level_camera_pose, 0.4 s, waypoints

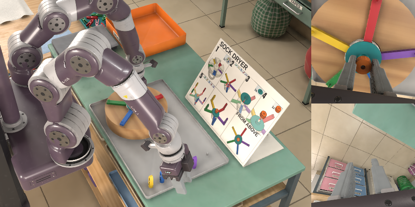R 88 1097 779, 27 96 -9, 38 -2 93, 33. L -67 1278 1315, -1 100 0, 49 0 -87, 29. Base. Camera 2247, 1 71 71, 100 -1 0
R522774445527596491538498593033 L483820579499600500549500413029 B500500500

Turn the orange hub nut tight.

L483820579499600500549501413039 B500501500
